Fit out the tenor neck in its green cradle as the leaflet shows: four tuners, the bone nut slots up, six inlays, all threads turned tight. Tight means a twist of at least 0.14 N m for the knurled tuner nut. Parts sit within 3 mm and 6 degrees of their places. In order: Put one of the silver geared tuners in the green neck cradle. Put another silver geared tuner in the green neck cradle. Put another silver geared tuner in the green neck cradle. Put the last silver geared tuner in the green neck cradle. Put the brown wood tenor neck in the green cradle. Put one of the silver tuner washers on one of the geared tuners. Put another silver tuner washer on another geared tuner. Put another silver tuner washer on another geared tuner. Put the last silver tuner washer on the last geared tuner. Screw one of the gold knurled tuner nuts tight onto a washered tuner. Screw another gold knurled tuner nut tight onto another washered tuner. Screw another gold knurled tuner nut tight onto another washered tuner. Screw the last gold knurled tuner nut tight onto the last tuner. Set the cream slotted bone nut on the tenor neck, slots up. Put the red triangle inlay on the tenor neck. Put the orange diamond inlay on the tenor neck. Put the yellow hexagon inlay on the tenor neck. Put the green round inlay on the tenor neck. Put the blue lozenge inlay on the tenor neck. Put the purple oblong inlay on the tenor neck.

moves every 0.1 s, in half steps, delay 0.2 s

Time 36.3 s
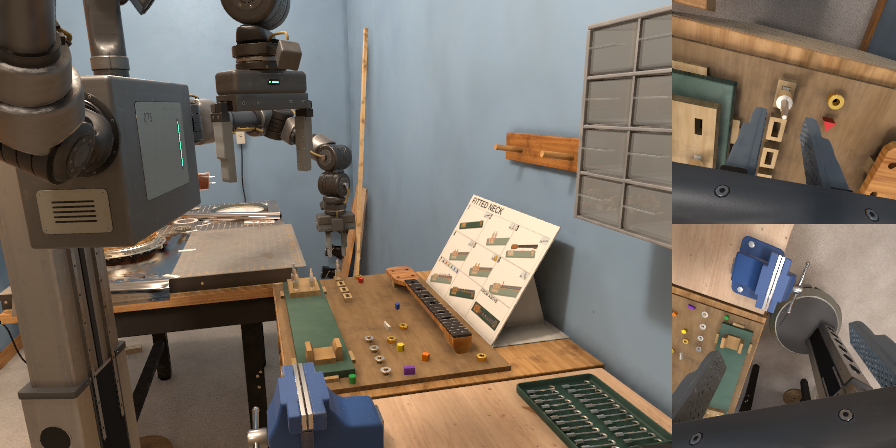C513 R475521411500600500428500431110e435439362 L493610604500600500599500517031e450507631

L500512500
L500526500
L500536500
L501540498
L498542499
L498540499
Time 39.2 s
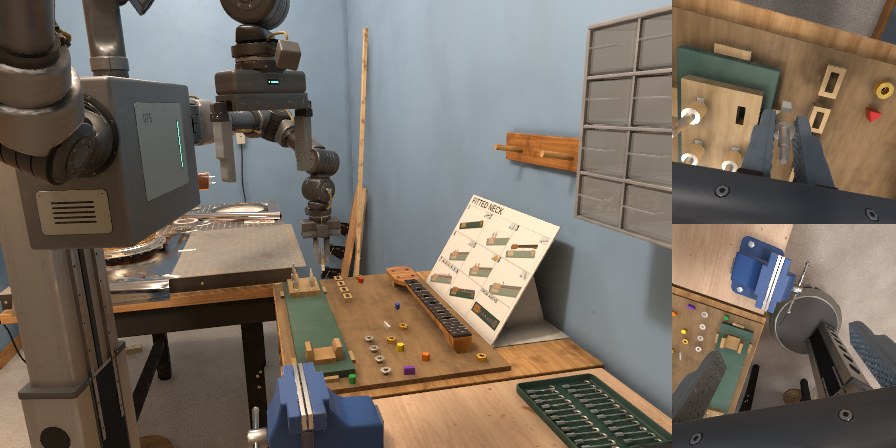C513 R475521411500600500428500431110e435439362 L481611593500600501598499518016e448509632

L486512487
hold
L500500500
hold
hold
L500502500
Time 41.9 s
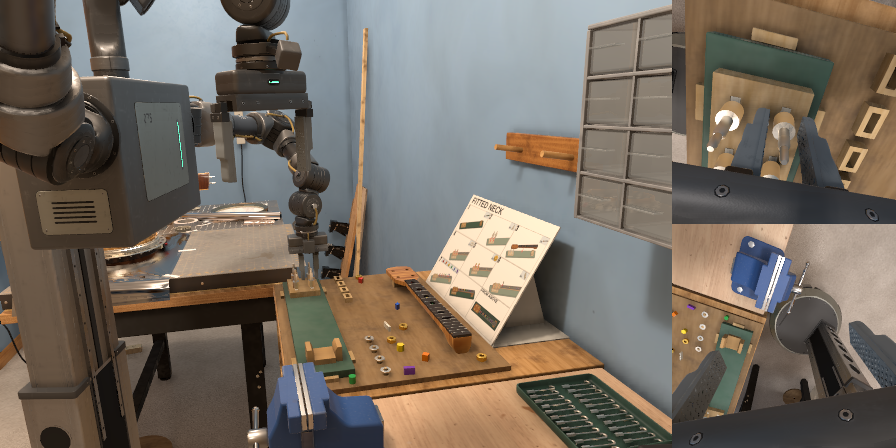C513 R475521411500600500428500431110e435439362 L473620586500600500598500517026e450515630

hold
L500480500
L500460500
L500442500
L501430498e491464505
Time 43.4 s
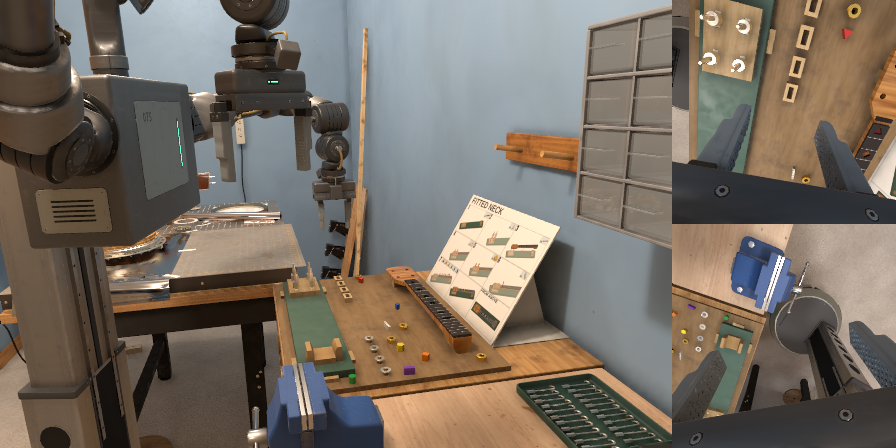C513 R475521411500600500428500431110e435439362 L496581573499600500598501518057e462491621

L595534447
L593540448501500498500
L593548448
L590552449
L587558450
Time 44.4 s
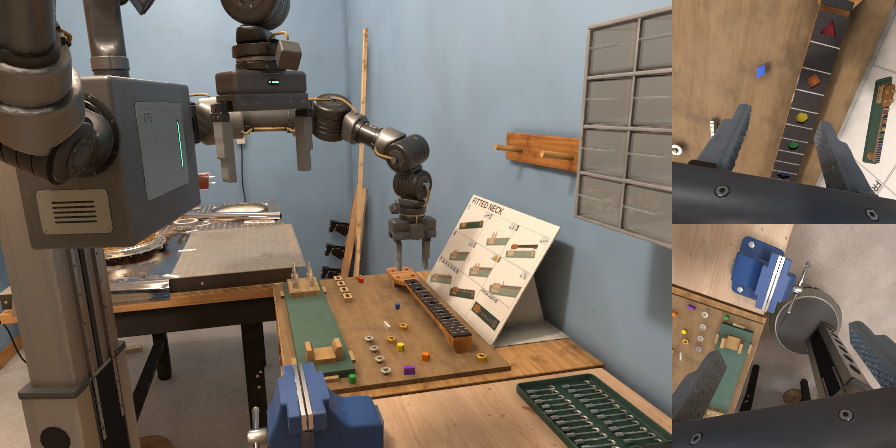C513 R475521411500600500428500431110e435439362 L542602547499600500598501518057e494506574

L515524496
hold
hold
hold
hold
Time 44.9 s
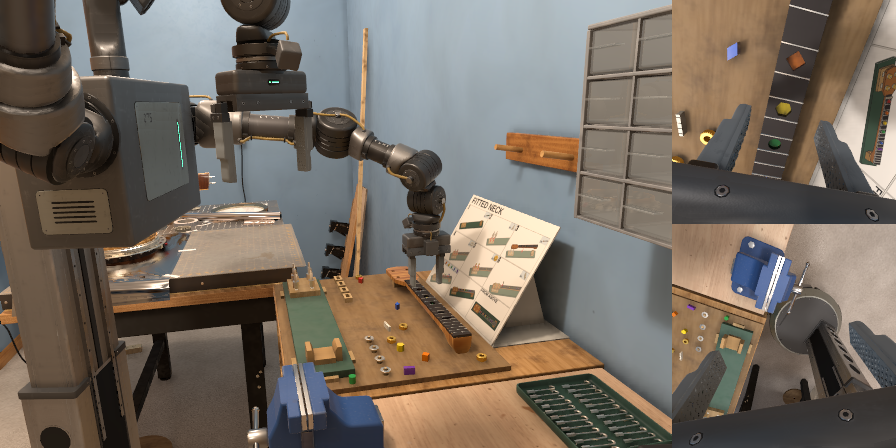C513 R475521411500600500428500431110e435439362 L550612543500600500598500517057e497515560

L501500498
hold
hold
hold
hold
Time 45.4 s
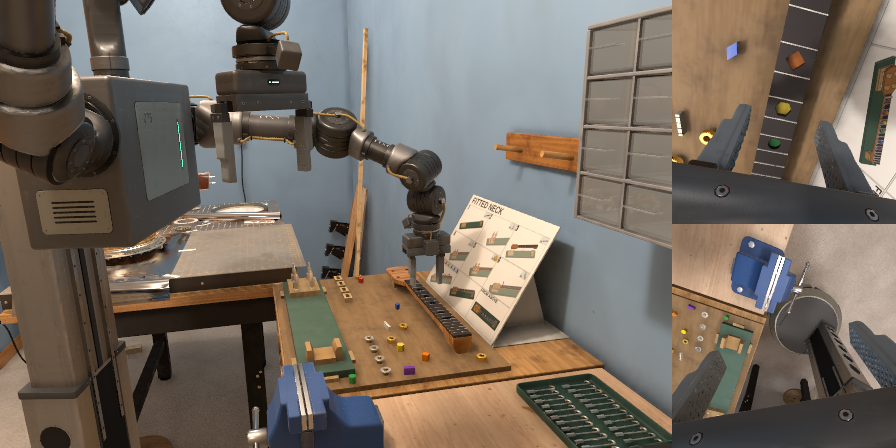C513 R475521411500600500428500431110e435439362 L550612542500600500598500517057e497515560

L499500502
hold
hold
hold
L500516500
L500532500
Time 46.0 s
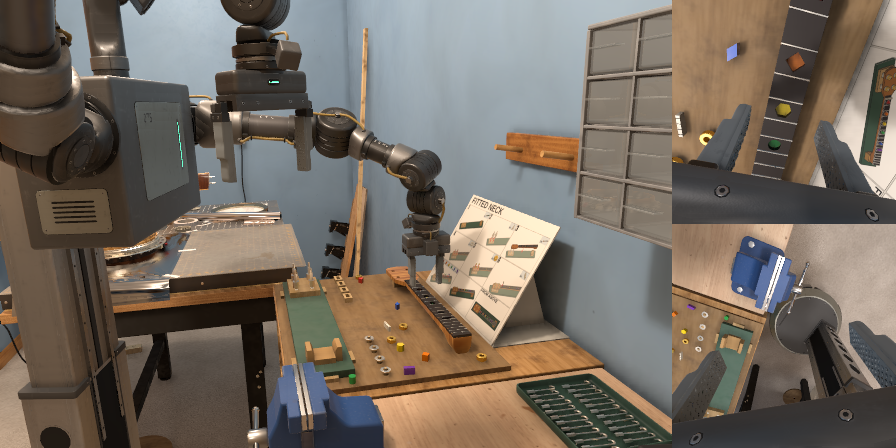C513 R475521411500600500428500431110e435439362 L550612543500600500598500517057e497515560

L498548499
L500554500
L500550500
L500538500
L500520500
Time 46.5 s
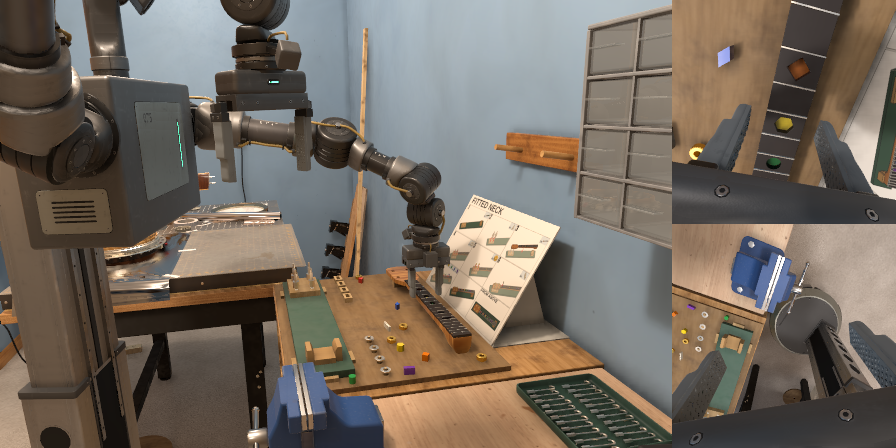C513 R475521411500600500428500431110e435439362 L550621543500600500598500517057e496523556

hold
L500500500
L500500500500500500460
L500500500500500500460
L499500502500500500460
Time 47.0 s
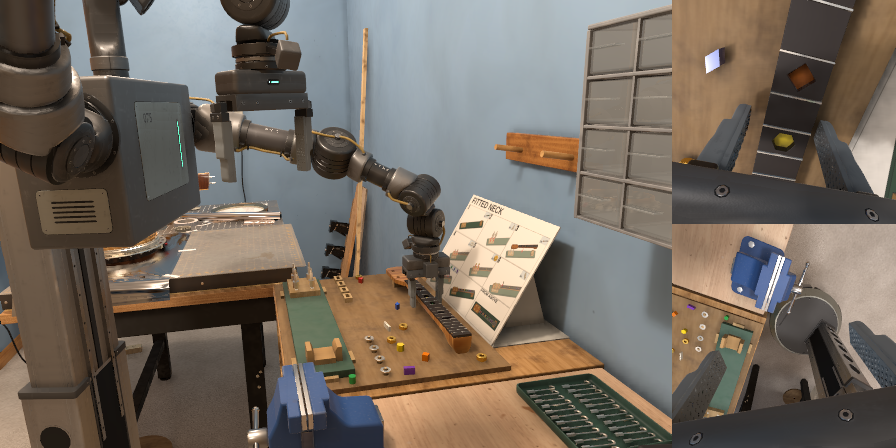C513 R475521411500600500428500431110e435439362 L550626543500600500598500517057e495527553

L499500502500500500460
L500500500500500500465
hold
hold
hold
hold
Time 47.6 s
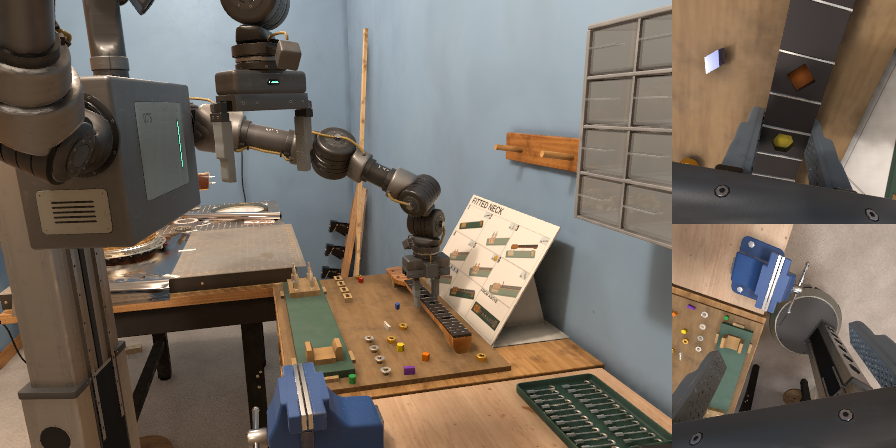C513 R475521411500600500428500431110e435439362 L550626543500600500598500517035e495528552

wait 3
L501486498
L498472499
L487456499
L469448495
L445448490
L424454487e489450585
L415460484e483458578
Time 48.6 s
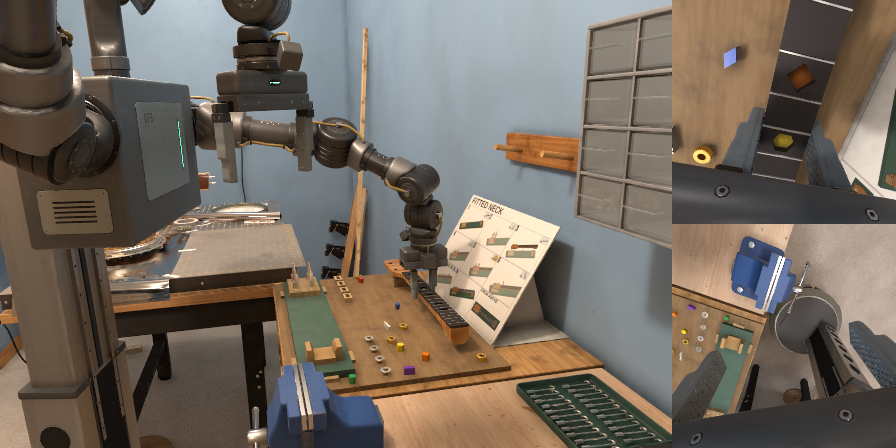C513 R476521411500600500428500431110e435439362 L547619542500600501598500517035e496520561

L410464485e486468564
L408470484e484476554
L408476484
L405484482
L405492482
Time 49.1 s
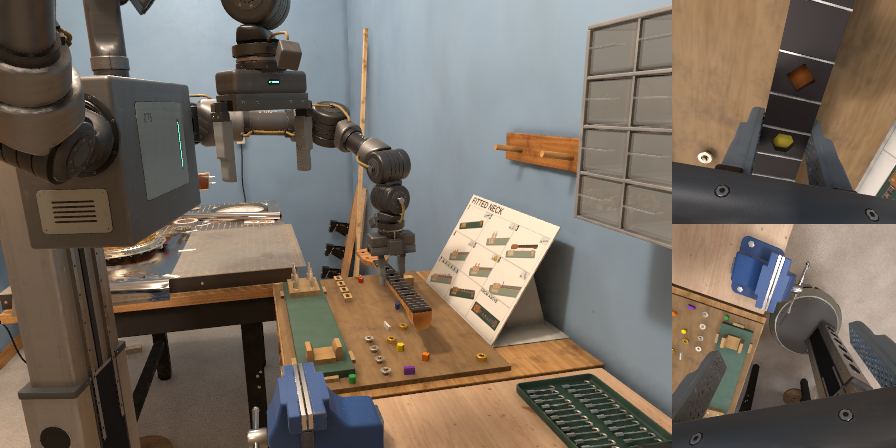C513 R475521411500600500428500431110e435439362 L526608538501600500598499518035e492510580

L404500484
L404504484e494510513
L402506483e498508504
L405506482e502512496
L413504484e503516488
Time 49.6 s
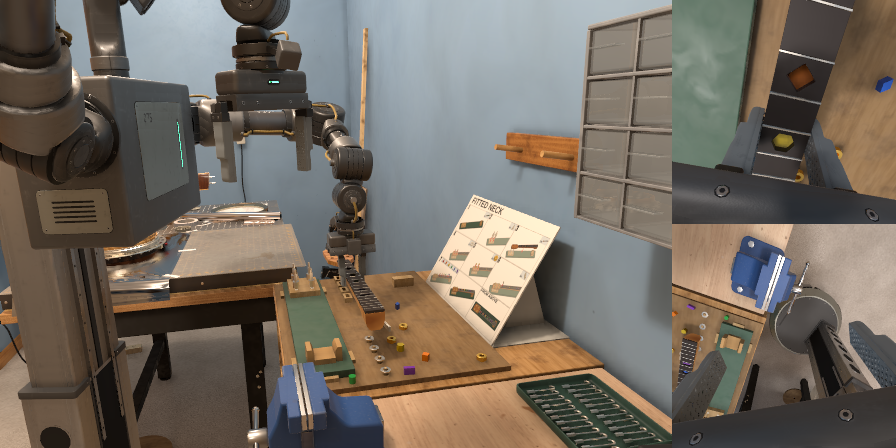C513 R475521411500600500428500431110e435439362 L501607534500600500598500518035e489511587

L424502487e505512485
L443502489e506508483
L461502493
L481500498
hold
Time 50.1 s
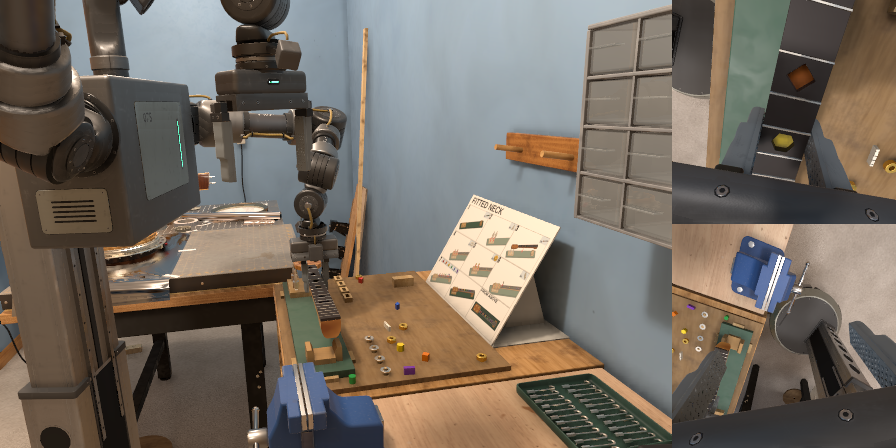C513 R475521411500600500428500431110e435439362 L480608530500600500598500518035e490514584

hold
L500498500
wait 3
L500502500
L500504500
L500508500
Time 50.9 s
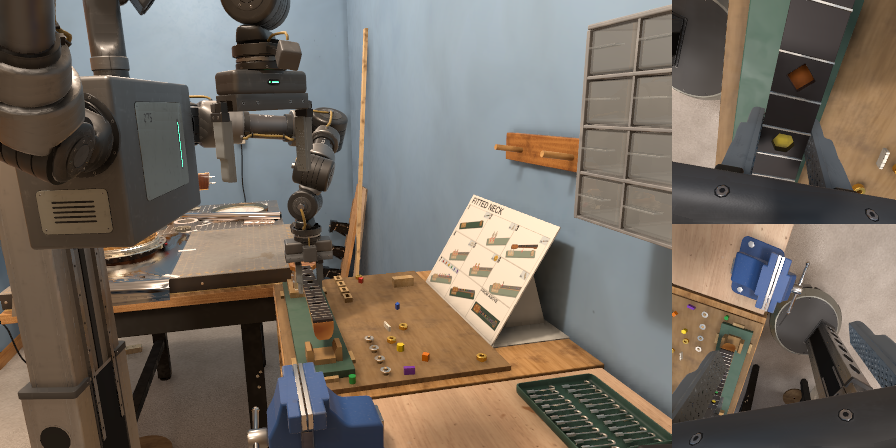C513 R475521411500600500428500431110e435439362 L477609530500600500598500517035e491515583

L498508499
L498510499
L500508500
L500508500
L500508500
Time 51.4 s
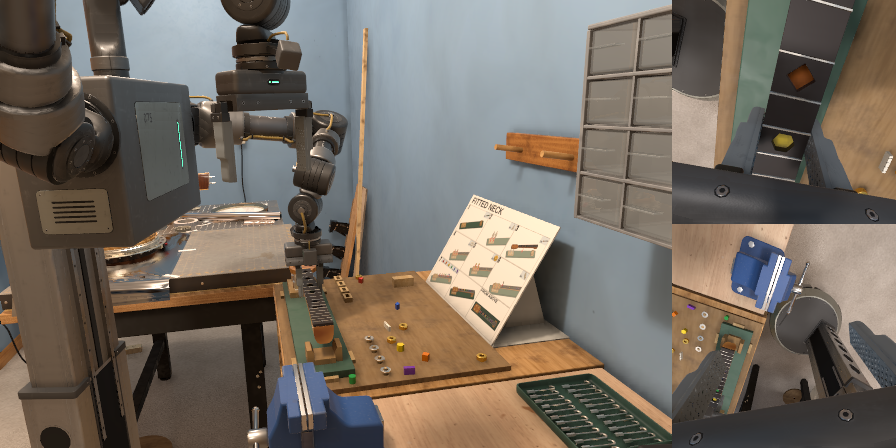C513 R475521411500600500428500431110e435439362 L477611530500600500598500517035e491517583

L500510500
L499510497
L498508499
L498508499
L500508500
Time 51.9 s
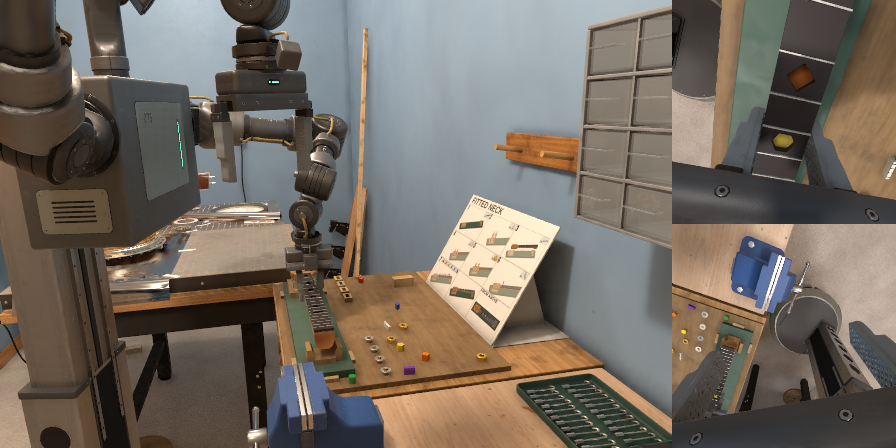C513 R475521411500600500428500431110e435439362 L478614530500600500598500517035e490519583

L500510500
L500510500
L500510500
L500508500
L500506500
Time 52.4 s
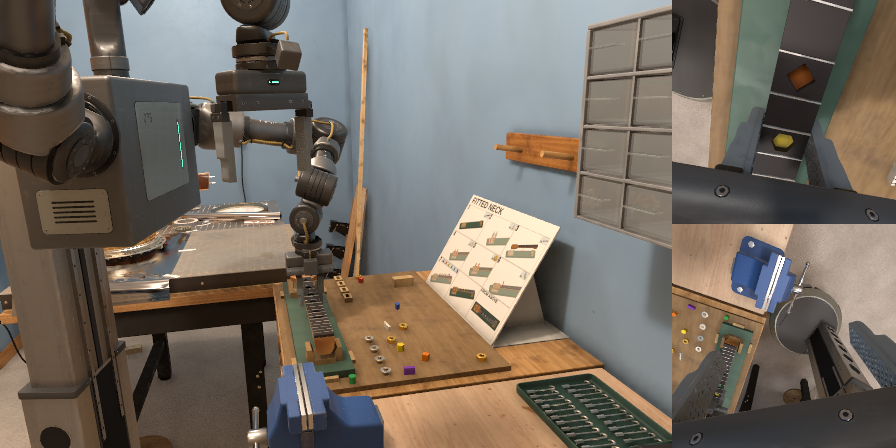C513 R475521411500600500428500431110e435439362 L478617530500600500598500517035e490522583

hold
hold
L500500500500500500518
hold
hold
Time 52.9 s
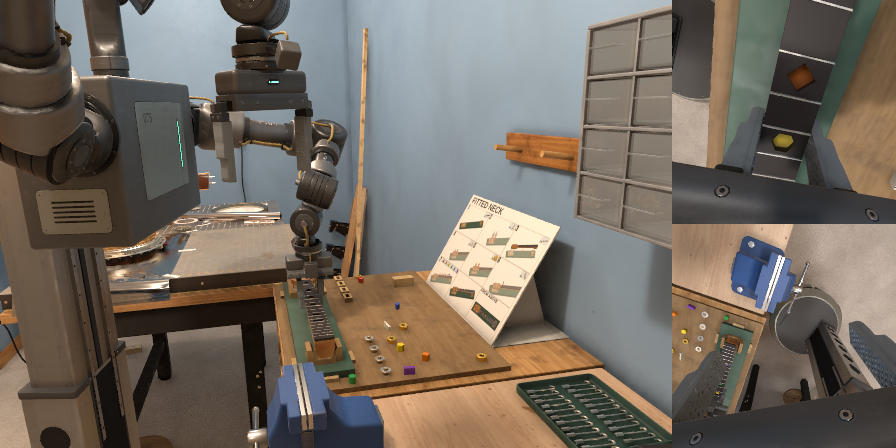C513 R475521411500600500428500431110e435439362 L478618530500600500598500517035e490523583

hold
hold
hold
L497480501
L500460500
L504444497
